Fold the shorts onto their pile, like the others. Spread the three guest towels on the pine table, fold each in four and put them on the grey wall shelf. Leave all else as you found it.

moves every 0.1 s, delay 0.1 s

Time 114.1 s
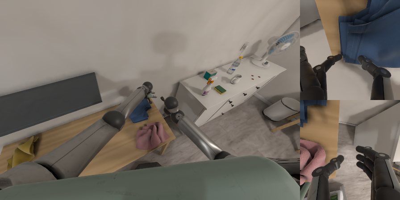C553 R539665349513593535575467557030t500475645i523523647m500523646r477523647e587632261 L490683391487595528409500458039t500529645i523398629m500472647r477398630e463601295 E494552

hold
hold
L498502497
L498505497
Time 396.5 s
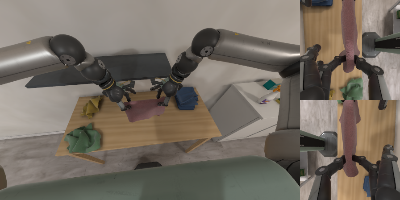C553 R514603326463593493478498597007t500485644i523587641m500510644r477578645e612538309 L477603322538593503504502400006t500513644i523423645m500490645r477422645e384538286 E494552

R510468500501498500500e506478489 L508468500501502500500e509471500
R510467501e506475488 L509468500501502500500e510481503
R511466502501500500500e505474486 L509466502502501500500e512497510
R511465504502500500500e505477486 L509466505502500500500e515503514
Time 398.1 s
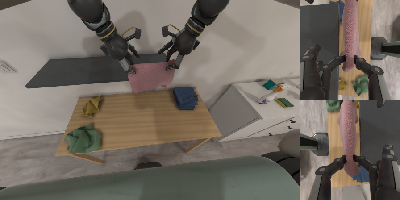C553 R522565347460592506483486598007t500486643i523587641m500510645r477578645e611510298 L484565342537592516508514401005t500513644i523423645m500490645r477422645e398510287 E494552

hold
hold
hold
R501499499
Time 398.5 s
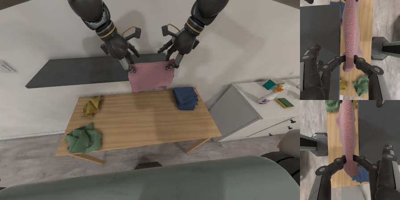C553 R522565348460591507483486597007t500486643i523587641m500510645r477578645e611510299 L484565343537592516508514401005t500513644i523423645m500489645r477422645e398510287 E494552

hold
hold
hold
hold
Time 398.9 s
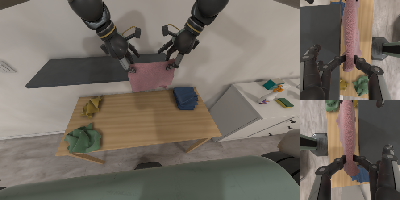C553 R522565348460591507483486597007t500486643i523587641m500510645r477578645e611510299 L484565343537592516508514401005t500513644i523423645m500489645r477422645e398510287 E494552

hold
hold
hold
R500499501 L498499501
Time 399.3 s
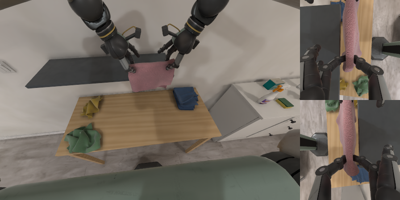C553 R522565348460591507483486597007t500486643i523587641m500510645r477578645e611510299 L484565343537592516508514401005t500513644i523423645m500489645r477422645e398510287 E494552

R500499504 L498499504501499500500
R499500508501501500500 L498500508
R499500511 L497500511
R499500514501501500500 L497500513501499500500
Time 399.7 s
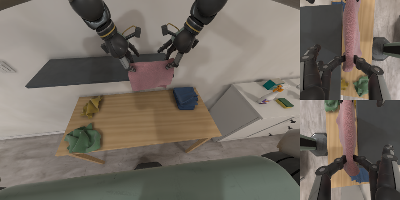C553 R521565350460591507483485597007t500486643i523587641m500510645r477578645e610510300 L484565345537591517509515402005t500513644i523423645m500489645r477422645e399510288 E494552

R499501515 L497501515
R499501515501501500500 L497502516501499500500
R499501516501502500500 L497501515501498500500
R499502516501502500500 L497501515
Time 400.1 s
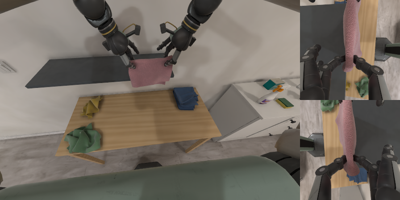C553 R520565357460591509485484598007t500486643i523587641m500510645r477578645e607510302 L483566352537591518510515402005t500513644i523423645m500489645r477422645e402511290 E494552

R499502515 L497502515502499501500
R499502515501501500500 L497503514502499501500
R498503515502502500500 L497503514501498500500e507500504
R498503515502502500500 L497503515501498500500e507500504
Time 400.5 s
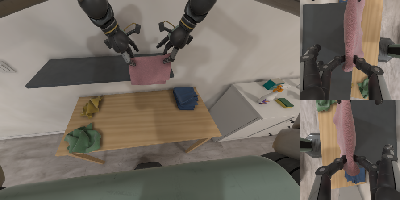C553 R520566364460591510487483598007t500486643i523587641m500510645r477578645e603510305 L482567359536591520512517402005t500512643i523423645m500489645r477422645e404511292 E494552

R499504514502502500500 L496503514502499500500e507502505
R499505514 L497505514502499500500e506504505
R499507514502502500500t500522489 L497507514502498500500
R499508514e492502506 L497507514502498500500
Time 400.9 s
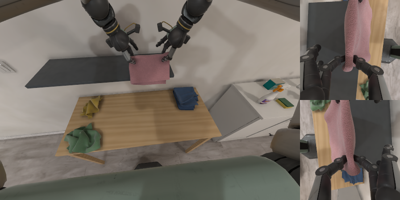C553 R519568371460591513489481598007t500486643i523587641m500511645r477578645e600511307 L481568366535591522514519403005t500512643i523423645m500489645r477422645e407512293 E494552

R499508514502502500500e492502506 L497508513502498500500
R499507514502502501500e492504507 L497508513502498500500
R499508513502502501500 L497508513502498501500
R499508514502502500500t500522489 L497508513502498501500
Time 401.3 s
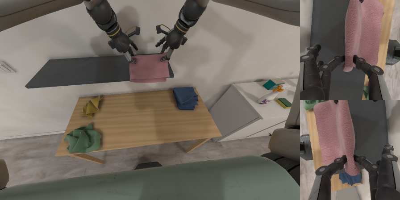C553 R518572377460590516491479597006t500486643i523587641m500511645r477578645e597512309 L481572372535590525517520404005t500512643i523423645m500489645r477422645e409514295 E494552

R499508514502502500500 L497509513502498500500
R499508513502503500500 L497508514503498500500
R499509513503503500500 L497508513503497500500
R499508513503503500500 L497508512503497500500
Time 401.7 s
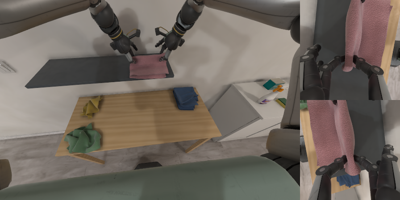C553 R517576384460590519494477597006t500487643i523587641m500511645r477578645e595515311 L480576379533590529519524405005t500512643i523423645m500489645r477422645e411516297 E494552

R499508513503503500500 L497509513503497500500
R499509513 L497508513
R499508513502502501500 L497508513502498501500
R499507513503502501500m500466479 L497507512503498501500
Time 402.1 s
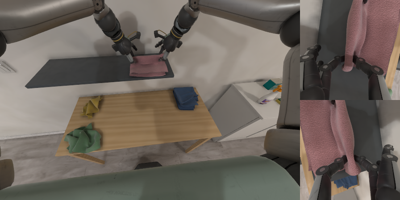C553 R516580390461589524498473596006t500487643i523587641m500511645r477578645e592517313 L479580385532589533523526406005t500512643i523423645m500489645r477422645e412519300 E494552

R500506511 L498506510
R500504507502501500500 L498504507502499500500
R500503505 L497502505
L497501502
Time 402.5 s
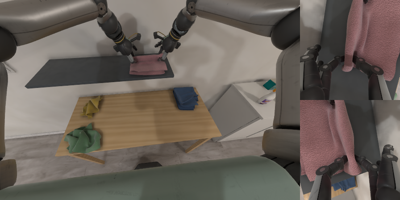C553 R515583395460588527499470596006t500487643i523587641m500511646r477578645e591519315 L478583390531588536524529407005t500512643i523423645m500489645r477422645e414521301 E494552

Rt500522489
R501500500
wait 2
R501499500501501500500m500466479 L498499501501500500500t500479489i500499500
R501498501t500511494i500504497m500478487r500506497 L498498502502499500500t500489494i500493497m500522488r500494497
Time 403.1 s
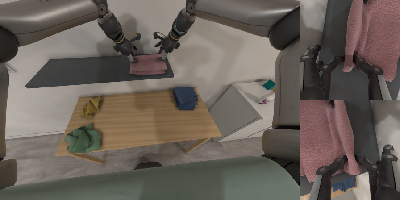C553 R515583396460587527500470595006t500487643i523587641m500511646r477578645e590520315 L478583391531588536524530408005t500512643i523423645m500489645r477422645e415521302 E494552

R500498502502501500500t500491501i500508494m500503498r500516490 L498498502t500509500i500486493m500497498r500484491
R500497502t500477502i500514489m500522501r500518489 L498498501502499501500t500523502i500483490m500478501r500482489
R500497501502501500500t500475502m500525501 L498497501t500525502i500487491m500475501
R499497501t500476501i500511491m500525501r500510492 L499496501502499500500t500525501i500487490m500476501r500489492
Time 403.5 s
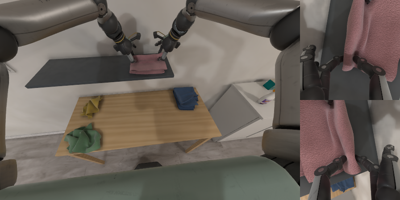C553 R515582397460587530501468595018t500481644i523590639m500517645r477590638e591520315 L478582392530587539525532409017t500519643i523411639m500484645r477410638e415521301 E494552

R499497501502501500500t500482500m500510500r500508494e495497501 L500497501t500520500m500489500r500492494
R499497501t500486499i500506495m500502500 L500497500502500500500t500515499m500498500r500494495
R499497500502500500500i500506495m500498500 L500497500502500500500e503497500
R499497501502501500500t500494500i500504496 L499497501502499500500t500506500r500499499
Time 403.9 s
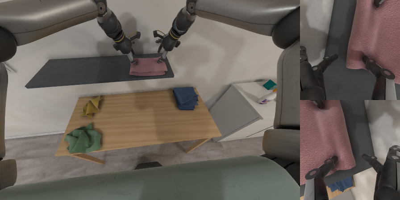C553 R515581398461586532502466594061t500459645i523598633m500538647r477602630e591518315 L478581393530586541526534410061t500541644i523398630m500463646r477398630e414521301 E494552

R500497501t500498500i500503497 L500497501t500502500
R499497501502500500500t500501500m500499500 L500497501501499500500t500500501
R499496501502500500500t500503500i500501499 L500497501502499500500t500497501
R499496501501501500500t500504501 L499497501t500496501
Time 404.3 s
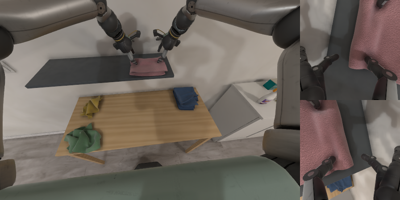C553 R515580400461585535502463593064t500455644i523602629m500536647r477603629e591518315 L478580395529586543527536411064t500546644i523398629m500464647r477397629e415519301 E494552

R499498500501501500500t500505501 L499498500501500500500t500494501
R500499499t500506501 Lt500494500
R500499499t500505500 Lt500494500
Rt500505500 Lt500495500
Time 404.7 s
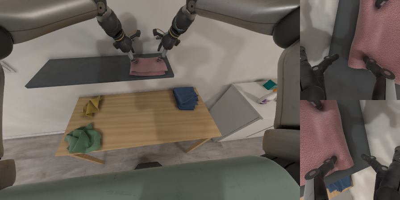C553 R515579400461585536503462593060t500458645i523602629m500536647r477603629e591518314 L477579395529585544527537411060t500542645i523398629m500464647r477397629e414519300 E494552

Rt500503500 Lt500497500
Rt500501500
R499499498 L499499498
L498499498
R499499498
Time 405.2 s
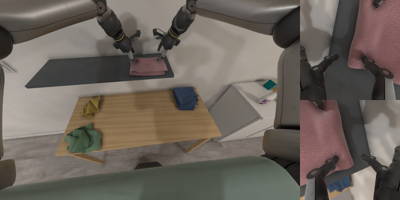C553 R515579400461585536503462593055t500463645i523602629m500536647r477603629e591518314 L477579395529585544527537411055t500537645i523398629m500464647r477397629e414519300 E494552

hold
hold
hold
R501492496 L500492496
R502484493499499500500 L499484493499500500500
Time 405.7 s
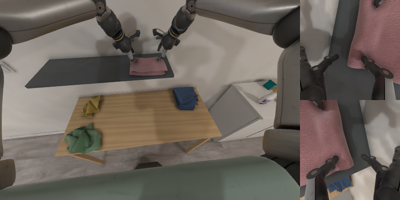C553 R515579400461585536503462593055t500463645i523602629m500536647r477603629e591518314 L477579395529585544527537411055t500537645i523398629m500464647r477397629e414519300 E494552

R503475488498499500500 L498476488498501500500
R504473483498499500500 L498473482498501500500
R506481477497498500500 L498481476497502500500
R506492471495496499500e508493493 L498492470495504500500
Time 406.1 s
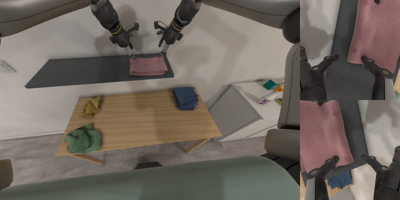C553 R516571397461585534502464593055t500463645i523602629m500536647r477602629e592514312 L477572392529586543526536410055t500537645i523398629m500464647r477397629e413515297 E494552

R507498465494495499500e512495491 L499498464494505500500
R507499460494495499500e516497490 L500499459494505499500e483497490
R507500455494495499500e518499489 L500500454494505499500e481498488
R507498452494494499500 L500499451494506499500e481499488
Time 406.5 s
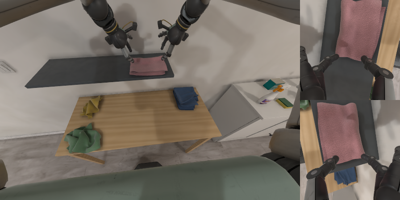C553 R520568381460588524496472596055t500463645i523602629m500536647r477602629e600512307 L477569376532588534520528406055t500537645i523398629m500464647r477397629e406513293 E494552

R507499451494494499500 L500499450494506500500
R507499453494494499500 L500499452494505500500
R507500457494494499500 L499500457494505500500
R507502461494494498500 L497502459494505500500
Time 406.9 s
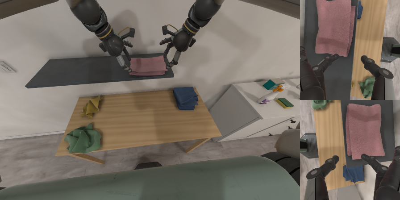C553 R523568361460590514487479597055t500463645i523602629m500536647r477602629e609512302 L477568355535590524513521403055t500537645i523398629m500464647r477397629e397513288 E494552

R507508461495493498500e511501491 L495508459494505500500e485503490
R507514460496493498500 L493515458495505501500
R507521460496493497500 L492521458495505502500
R507527463496492497500 L491527461495504502500
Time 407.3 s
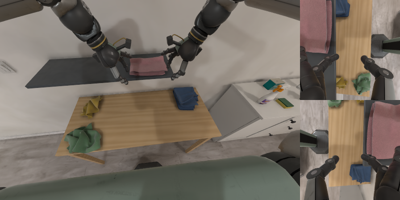C553 R527572343461592504477486596055t500463645i523602629m500536647r477602629e616514296 L476572337536592514505513401055t500537645i523398629m500464647r477397629e389515282 E494552

R506531470495492498500 L489531468495504501500
R505533477496492498500 L488533475495504501500
R502534487498491497500e497507507 L488533485496504502500e492514498
R500535493500490496500 L487534491497504503500e494512500
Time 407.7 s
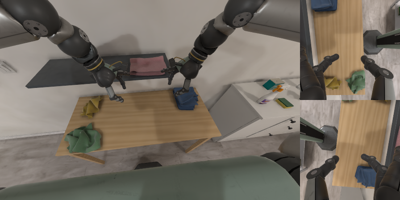C553 R530585330465594494466493594055t500463645i523602629m500536647r477602629e620520296 L471586323535594506499506400055t500537645i523398629m500464647r477397629e383522280 E494552

R500536496502488495500 L487536494498504503500e497514503
R500539496502487495500 L486539495499504503500e498517504
R499541497503488496500 L486541495499504503500e497519504
R499542497503488496500 L488542496498504503500e499518506
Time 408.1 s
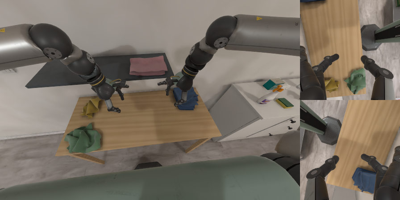C553 R530600328472595490451495587055t500463645i523602629m500536647r477602629e616523301 L466600320531595501494503400055t500537645i523398629m500464647r477397629e380528280 E494552

R500541497503487496500 L490541497499504503500e503518508
R500541498504487496500 L492541498499503504500e504517510
R499539499505487497500 L494540500500501504500e507515511
R498538499506487497500 L495540503501500505500
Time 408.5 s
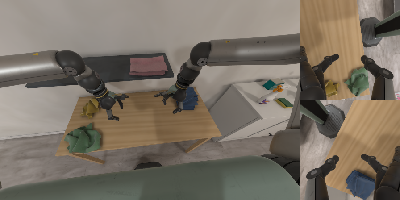C553 R530621328481598490433495574055t500463645i523602629m500536647r477602629e611528308 L461621319526597496487500401055t500537645i523398629m500464647r477397629e381536283 E494552

R497537499506487497500 L495540506501500505500
R496535500506487497500 L496539508501500505500
R496532500506488497500 L497536509501500504500
R496528500505490498500 L498531510501500504500
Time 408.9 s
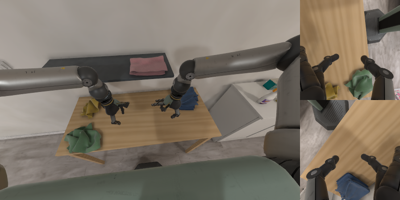C553 R529638328487599495419493558055t500463645i523602629m500536647r477602629e604535314 L458639322518598497487499401055t500537645i523398629m500464647r477397629e385544288 E494552

R497521499504492499500e490508507 L498523507501500503500
R498513499503494499500 L499515505501500502500
R500506499 L500507502
L500501499501500500500
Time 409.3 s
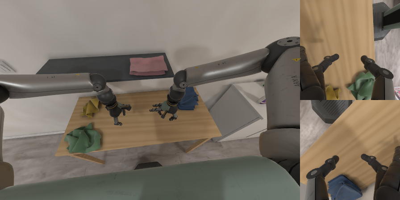C553 R528648328490599499412492547055t500463645i523602629m500536647r477602629e599538317 L457650325514599497487499401055t500537645i523398629m500464647r477397629e389549292 E494552

hold
hold
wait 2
L501499499
L501499500
